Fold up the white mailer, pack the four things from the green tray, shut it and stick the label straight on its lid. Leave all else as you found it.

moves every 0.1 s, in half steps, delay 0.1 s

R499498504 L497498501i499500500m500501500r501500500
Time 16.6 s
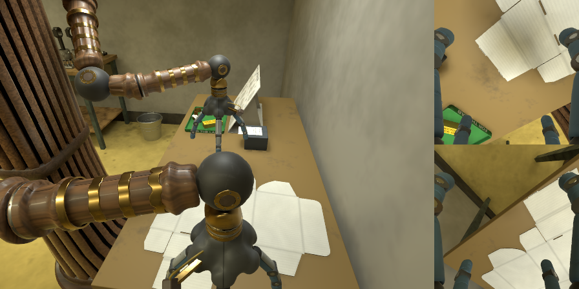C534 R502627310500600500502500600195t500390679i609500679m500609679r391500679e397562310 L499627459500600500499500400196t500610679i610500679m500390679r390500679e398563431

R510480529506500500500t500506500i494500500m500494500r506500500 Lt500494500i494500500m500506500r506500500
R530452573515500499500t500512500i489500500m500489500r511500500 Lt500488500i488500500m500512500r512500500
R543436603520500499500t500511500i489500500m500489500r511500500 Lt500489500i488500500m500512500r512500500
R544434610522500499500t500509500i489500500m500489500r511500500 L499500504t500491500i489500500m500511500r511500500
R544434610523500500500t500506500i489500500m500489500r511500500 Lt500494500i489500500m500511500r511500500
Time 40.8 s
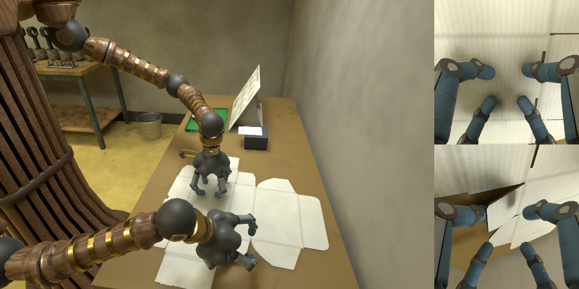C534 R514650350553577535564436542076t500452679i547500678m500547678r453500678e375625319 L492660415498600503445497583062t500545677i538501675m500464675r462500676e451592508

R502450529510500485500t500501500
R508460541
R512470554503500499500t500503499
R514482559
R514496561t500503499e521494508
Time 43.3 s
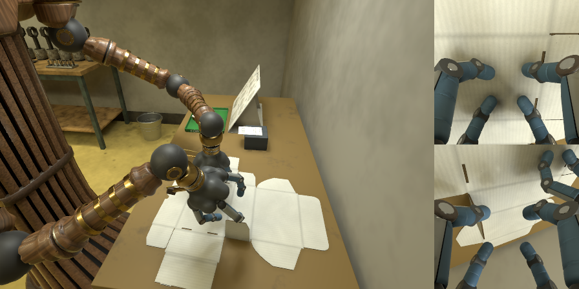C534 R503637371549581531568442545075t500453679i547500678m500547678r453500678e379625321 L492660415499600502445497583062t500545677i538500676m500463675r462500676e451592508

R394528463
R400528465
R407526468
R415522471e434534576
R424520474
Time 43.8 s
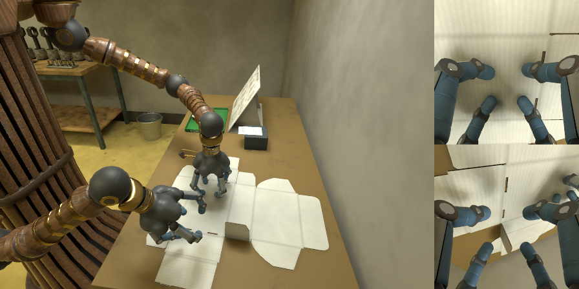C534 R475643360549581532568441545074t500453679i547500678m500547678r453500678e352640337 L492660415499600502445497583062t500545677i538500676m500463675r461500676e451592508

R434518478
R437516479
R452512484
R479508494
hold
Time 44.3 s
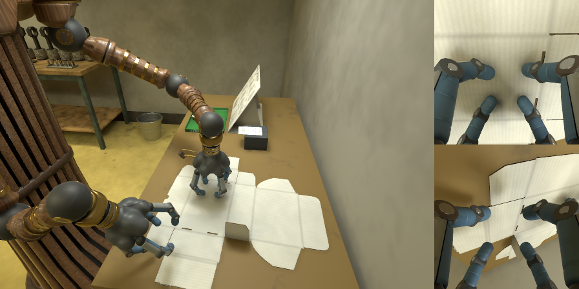C534 R457647353549581532568441545074t500453679i547500678m500547678r453500678e343646365 L492660415499600502445497583062t500545677i538500676m500463675r461500676e451592508

R500504500
Li507500503
hold
Lr493500503
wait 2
R502502501
Lm500491504
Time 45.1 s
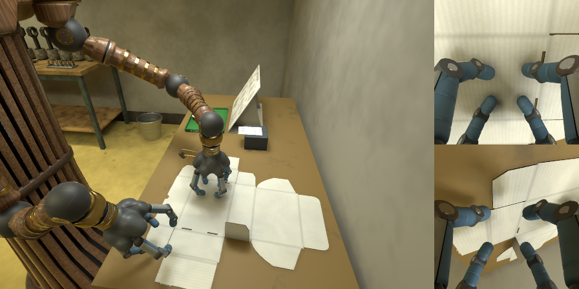C534 R457648353548582532568443545074t500453679i547500678m500547678r453500678e343646365 L492660415499600502445497583062t500545677i538500676m500463675r461500676e451592508

Li508500503
hold
R500504500
R504528508
R507548515500498500500
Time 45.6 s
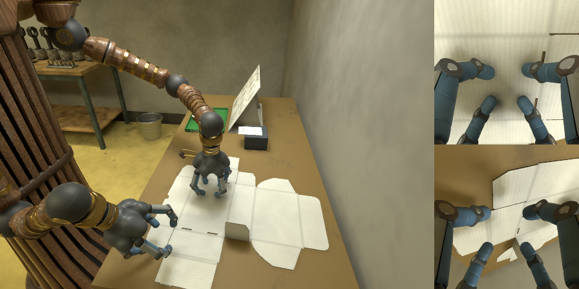C534 R457649353548582532568442545074t500453679i547500678m500547678r453500678e343646366 L492660415499600502445497583062t500545677i539500676m500463675r461500676e451592508

R506536519
R504514518
R504504518t500497501
R505502517t500495501
R503494514503500497500e504498523
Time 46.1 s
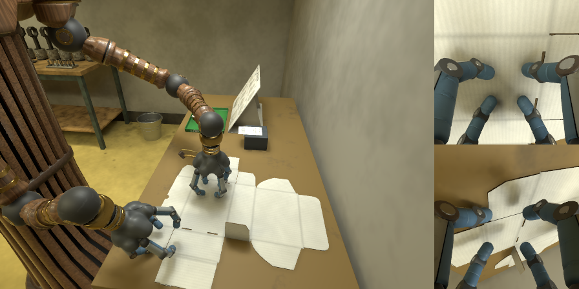C534 R458655357548582531568443546071t500456678i547500678m500547678r453500678e343646376 L492660415499600502445497583062t500545677i539500676m500463675r461500676e451592508

R500484513507500492500t500495501e505498532
R498476510510502491500t500497501e503498531
R498472510510502489500
R499470515510500489500t500505500
R499470519510500489500t500507499
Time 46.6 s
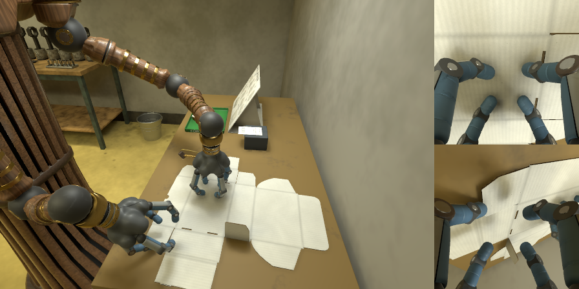C534 R458649358554577535563436543081t500446680i547500678m500547678r453500678e343646382 L492660415499600502445497583062t500545677i539501676m500463675r461501676e451592508

R502470524510500489500t500509499
R504474525510500491500t500511498
R502492505506500500500t500512498
R502514484502502507500t500511498
R502534471498502512500t500506499
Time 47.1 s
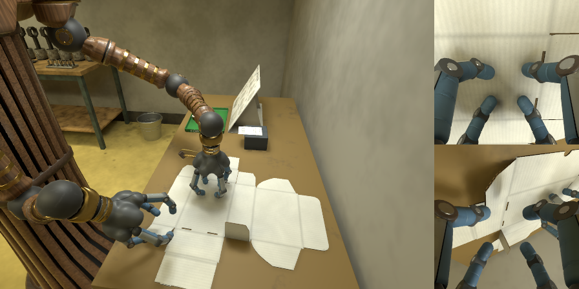C534 R457643359556574537561433542072t500455679i547500678m500547678r453500678e343646381 L492660415499600502445497583063t500545677i539500676m500463675r461500676e451592508

R502544473493500512500t500498500
R502546490491500512500t500496500
R504542508494502511500t500496500
R507524522t500498500e504498518
R507506526e504498523
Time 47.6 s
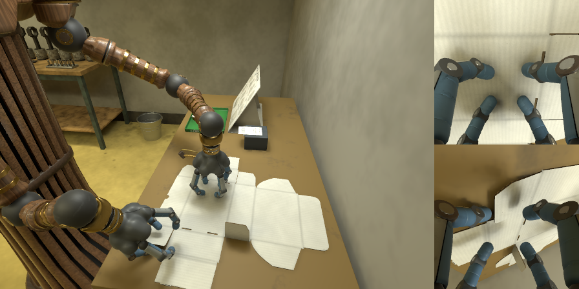C534 R458655356548581532568442545071t500456677i547500678m500547678r453500678e343646376 L492660415499600502445498583063t500545677i539500676m500463675r461500676e451592509

R505494521501500498500t500496502e504498525
R502484518505500493500e502498529
R498468510509500486500t500497502e502496539
R496456511511500481500e504494546
R497452518511500483500e504494542
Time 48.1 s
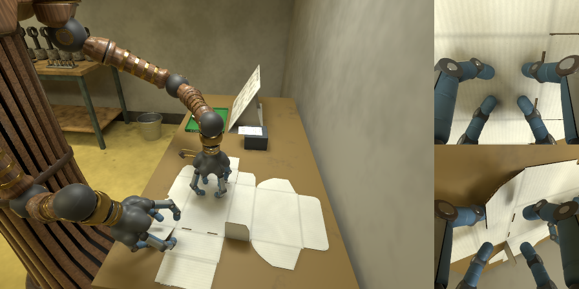C534 R458650361554576536564436542076t500451680i547500678m500547678r453500678e344645383 L492660415499600502445497583063t500545677i539500676m500463675r461500676e451592508

R502452530509500486500
R508460541505500491500t500502499
R511470551
R511482555t500503499e499496521
R513496558e499494532
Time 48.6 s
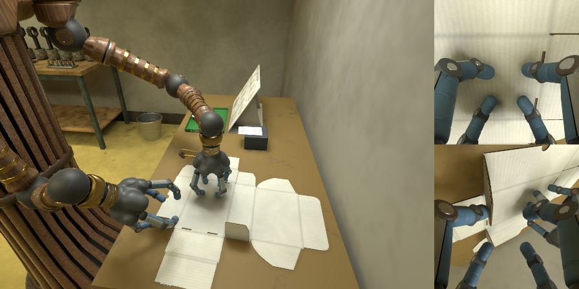C534 R460639372560569540558428539076t500451680i547500678m500547678r453500678e344644391 L492660415499600502445497583063t500545677i539500676m500463675r461500676e451592508

R515512557498500506500t500503499e496496522
R517524553493500512500e497498501
R516538544490500515500e500502487
R513548535489500517500e501506479
R511550523491500514500e502504484
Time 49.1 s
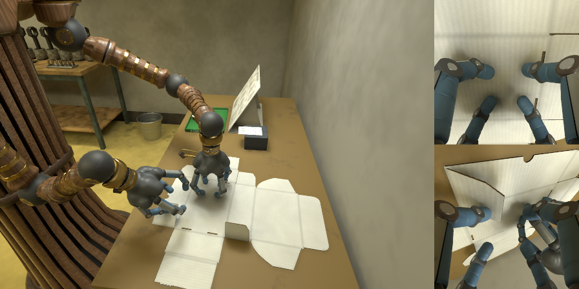C534 R463645386553577535564436543072t500455678i547500678m500547678r453500678e343643394 L492660415499600502445497583063t500545677i539500676m500463675r461500676e451592508

R508546514494500511500e498502495
R504528508498500506500t500498500
hold
R500504500t500496501
Rt500495502
Rt500494502
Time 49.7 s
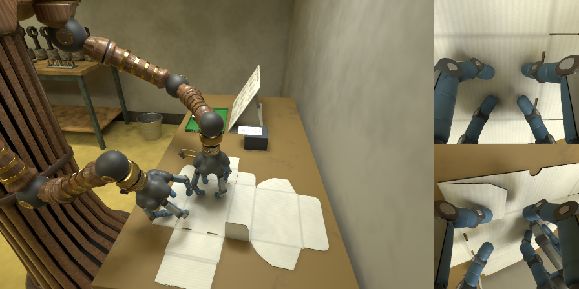C534 R464653388548582532568443545070t500458677i547500678m500547678r453500678e343644392 L492660415499600502445497583063t500545677i539500676m500463675r461500676e451592508

Rt500493503
Rt500492503e495504483
Rt500491503e494508466
Rt500490503e492506463
Re493504467
Rt500489503e495504473
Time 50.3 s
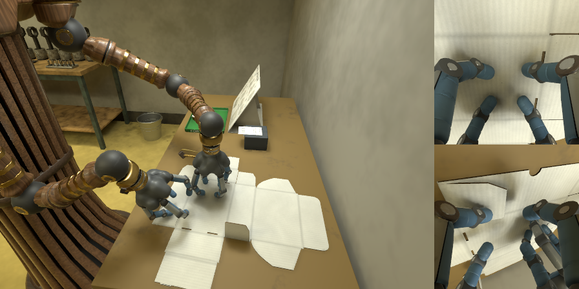C534 R464652388548582532568443546070t500457677i547500678m500547678r453500678e342645385 L492660415499600502445497583063t500545677i539500676m500463675r461500676e451592508

Rt500488504
Re495502483
R500502500t500487504 L500534500
R502482501t500486504 L507514505493500495500t500502502r492500503
R502454501 L517488511488500493500t500503502i508500503m500490504r491500503e493498536
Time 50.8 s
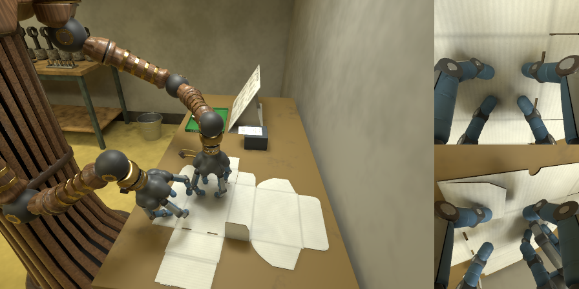C534 R464652388548582532568443546071t500456678i547500678m500547678r453500678e342646378 L492660415499600502445498583063t500545677i539500676m500463675r461500676e451592508

R500436500e535492372 L542470526481500487500t500504501i507499502m500490503r492500502
R496426499t500499499 L569464549471500481500
R500432500499498502500t500505498 L580470562465500479500i502500500r498500500
R514458497495498507500t500509497 L568480553471500481500
R531482490493498512500t500508498 L553488537480500486500i501500500
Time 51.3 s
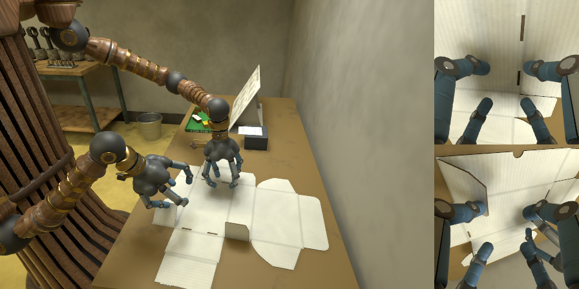C534 R465637388547583531569444546083t500444681i547500678m500547678r453500678e353643348 L506654423511598483446520581077t500548679i548500679m500452679r452500679e445593525

R538494484493500514500t500505499 L543492527483500487500
R539494482493500514500 L543492527483500487500
R538502484489500517500 L547488534481500487500e473512533
R548532486481498529500t500501500 L570484552473500481500e462518539
R554566486475498540500 L587482560465498479500e456526537
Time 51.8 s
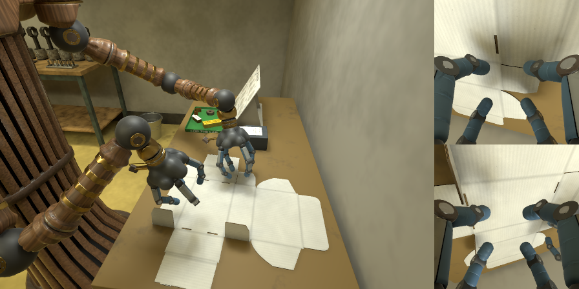C534 R475635384534591523576459550075t500453679i547500678m500547678r453500678e375630329 L520651432522591466450541576078t500549679i548500679m500451679r452500679e437597535

R547586488471500543500 L559488541478498485500
R536592490472500541500
R518560492483500523500e555464514 L497498497499500497500
R502520494493500506500
L494496498
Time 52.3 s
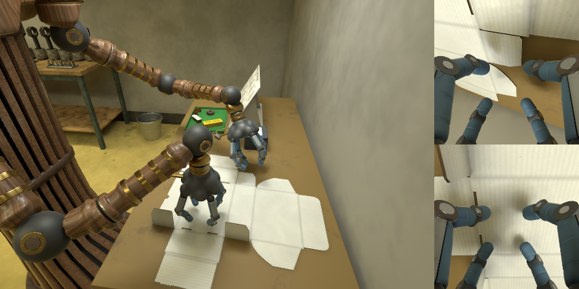C534 R486655381500600500583500556074t500453679i547500678m500547678r453500678e400615329 L533648440532582452454557568078t500549679i548500679m500451679r452500679e431600541

hold
hold
hold
L499500497
L497500497
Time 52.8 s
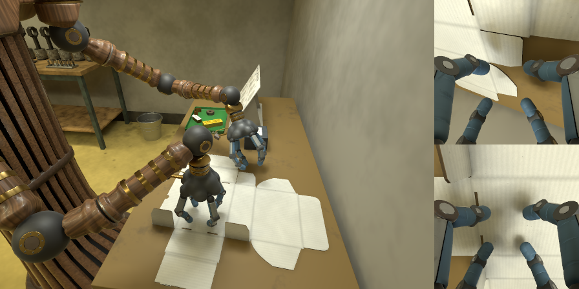C534 R485655381500600500583500556074t500453679i547500678m500547678r453500678e400615329 L533648440532582452454557568078t500549679i548500679m500451679r452500679e431600541

L497500497
hold
hold
R499520502e503494492 L496518492t500498500i498500500m500502500r502500500
R499538504e503490486 L497536486t500497499i496500499m500505498r504500499
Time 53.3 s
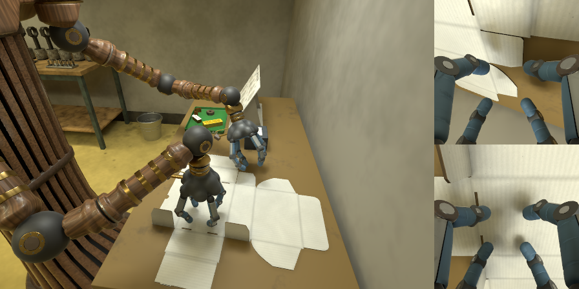C534 R485656381500600500583500556074t500453679i547500678m500547678r453500678e400615329 L533649440532582452455557568078t500548679i548500679m500451679r452500679e431600541

R500534500e501494492 L498528489t500499500i499500500m500502500r501500500
R499522497e498500499
R498530499i500500501m500500501r500500501e495508502
R498538499t500502500i498500500m500498500r502500500 L499502497
Rt500505499i493500499m500493499r507500499 L501508498
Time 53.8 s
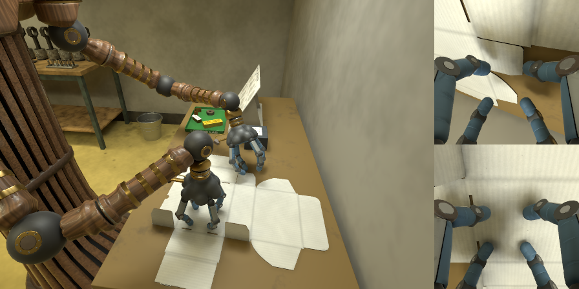C534 R485660382500600500583500556074t500453678i547500678m500547678r453500678e400613327 L532653438532582452455558568074t500547679i547500679m500453679r453500679e430602539

Rt500509498i488500497m500488497r513500497 L501514496
Rt500512497i484500496m500484496r516500496 L500510489
Rr512500496 L498506482
R502534501503500497500t500508499i496500499m500495499r504500499 L497506480t500504502
Rt500504501i503500502m500503502r496500502 L494504476t500505502
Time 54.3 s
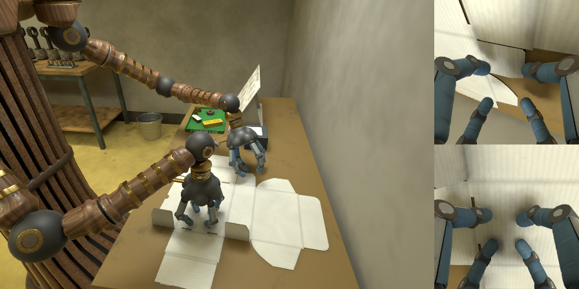C534 R485661381497600498583503555056t500457676i533500674m500532674r468500674e401613327 L532655437532582453454557569071t500544677i547500679m500453679r453500679e431603537

Rt500502501i507500503m500507503r493500503 L493496478494500498500
Rt500501501i508500503m500509504r491500503 L492486482489500496500t500504502
Rt500500501i510501503m500511504r490500503 L488478485485500494500
Rt500500502i510501504r489501504 L488472487485500494500t500498500
Ri510501504m500512505 L487470482485500494500t500495499
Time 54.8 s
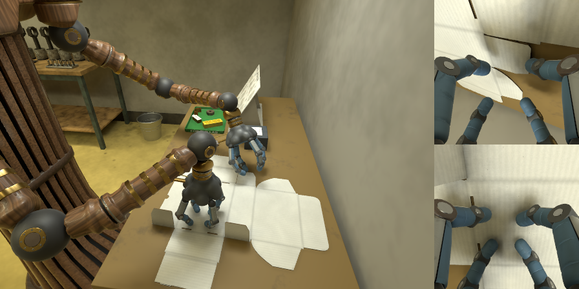C534 R485661381497600498583504555058t500455676i534499674m500533674r466499675e402612327 L532651436536578449458562566080t500552680i547500679m500453679r453500679e429604538

Rt500500502i510501504r490501504 L487470478484498496500t500494499
L486472474484498496500t500492499
Rm500510504 L487476472486500497500t500492499e487512500
Rt500500501i509501503 L495494492495500502500t500493499e499498504
Rm500510504 L503514514503498510500t500495499e509488503
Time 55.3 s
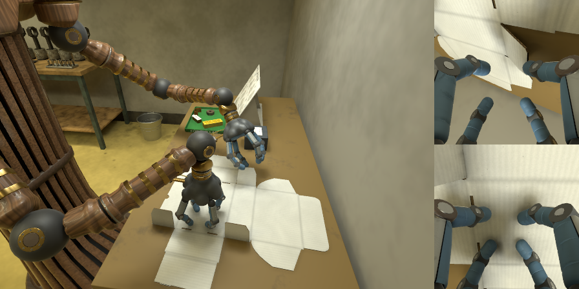C534 R485660381498600498583503555061t500455677i537500675m500536675r463500676e402612327 L531642434539572443462569561073t500546679i547500679m500453679r453500679e425607540

Rt500499502r491500503 L511534523508498512500
L511544523511498510500t500499499
Ri508500503 L506546507512500509500t500501500
L502542490511500506500t500503500
L496526477507500505500t500503501
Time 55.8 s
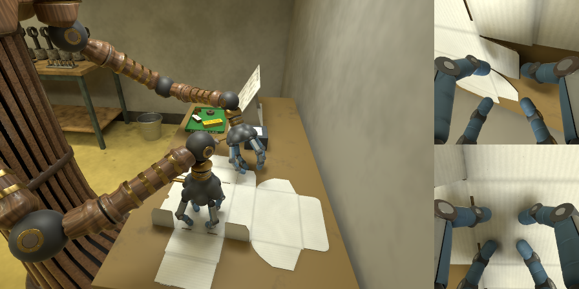C534 R485660381498600498583503555061t500455677i538500676m500536675r462500676e401613327 L532653438533580450456559567071t500544678i547500679m500453679r453500679e429604539

L493506472
L494494476499500497500t500506502
L494484481493500495500t500506502
L492470486486500491500t500505501e478514513
L491456490481500489500e469520520
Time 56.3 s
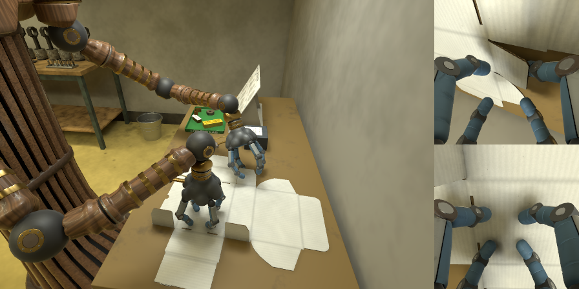C534 R485660381498600498583503555062t500455677i538500676m500536675r462500676e402612327 L531652433533580450456561566075t500548679i547500679m500453679r453500679e430604536

L491450484481500489500e472520513
L489450472485500490500e484514503
L488458457491500495500t500498500
L490470447
L488482440t500496499
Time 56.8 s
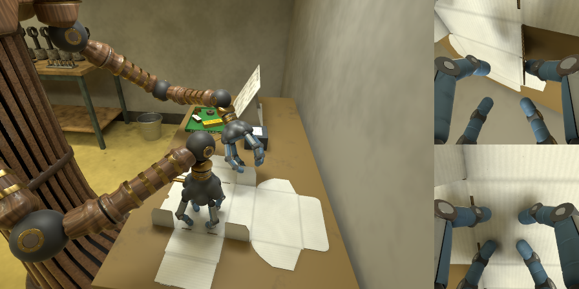C534 R485660381498600498583503555062t500455677i538500676m500536675r461500676e402613327 L529640425540570440461572558077t500550680i547500679m500453679r453500679e425608538

L488494440
L490512441505500504500t500496499
L491526443512500507500e539482459
L495538451515500510500e541476458
L498546461517500511500e538480454
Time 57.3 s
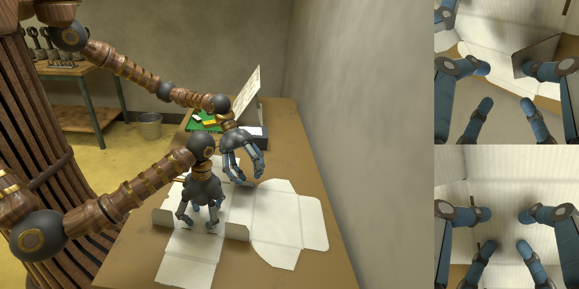C534 R485660381498600498583503555062t500455677i538500676m500536675r461500676e402612327 L526644409536576446458565563072t500545679i547500679m500453679r453500679e435605526

L500550472514500509500e530488460
L499546480511500506500
L499528491t500501500
L499510497502498501500t500502500
Lt500505501
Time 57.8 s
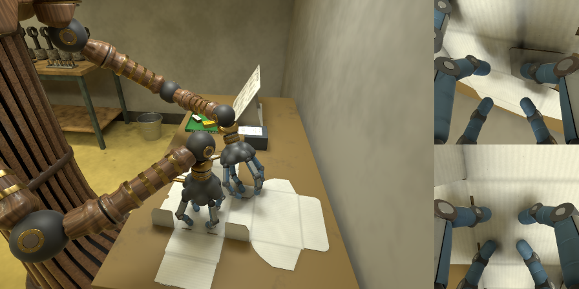C534 R485660381498600498583503555062t500455677i538500676m500536675r461500676e402613327 L526652405532582452455558568069t500542677i547500679m500453679r453500679e439603520

L501504498500500500500t500507502
L501498498t500508503
L501468498t500509503
L498434499t500509503
L497418501e522466510
